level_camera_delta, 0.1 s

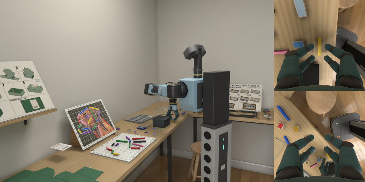R 444 469 1940, -1 100 0, 36 0 -93, 26, tips 19 -21 131, 19 21 132, -19 20 131, -19 -20 131. L 309 550 1829, 0 100 0, 83 0 -55, 25, tips 18 21 131, 19 -21 131, -19 -20 131, -19 21 131. Base. Camera 585, -1 15 99, 100 4 0

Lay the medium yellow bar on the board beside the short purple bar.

R501502510500497500499t500500500i500500500m500499501r500500500 L501507500500501500495t500496500i500504500m500504500r500496500 B500500500
